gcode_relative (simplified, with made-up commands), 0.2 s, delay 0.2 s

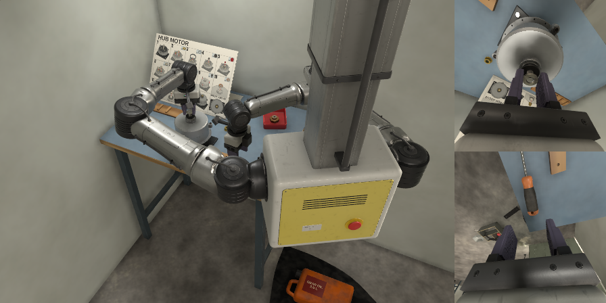R 333 195 948, 0 0 -100, 80 -60 0, 52. L 567 361 976, 0 0 -100, 9 100 0, 25. Base. Camera -666 279 1922, 72 -3 -69, -9 -100 -4

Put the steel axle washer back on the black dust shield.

T2 G91 G1 X0.0 Y0.0 Z0.0 A0.0 B0.0 C0.0 S0.2
